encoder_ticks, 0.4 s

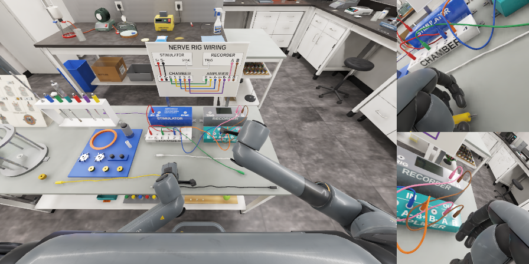R joints 13 48 -42 134 6 -101 85, 464 -196 155, 0 0 -100, 87 -50 0, 27, tips 16 25 123, 25 69 125, 6 69 125, -13 40 67. L joints -12 32 -54 121 -27 -77 76, 366 113 4, 0 -1 -100, -96 -27 0, 9, tips 17 -28 107, 26 -64 109, 6 -44 75, -13 -40 66. Torso joints 717. Base. Head 0 52. Camera 125 0 665, 62 0 -79, 0 -100 0
2190,2590,1569,3570,2117,895,3010,27,16,25,123,25,69,125,6,69,125,-13,40,67,1911,2410,1437,3424,1742,1174,2913,9,17,-28,107,26,-64,109,6,-44,75,-13,-40,66,717,0,0,2048,2048,2639

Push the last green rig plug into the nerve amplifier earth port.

2191,2590,1569,3569,2117,896,3010,27,17,25,123,26,69,125,6,69,125,-13,40,67,1963,2388,1474,3485,1802,1098,2832,10,17,-28,107,25,-65,109,6,-44,74,-13,-40,66,717,0,0,2048,2048,2639
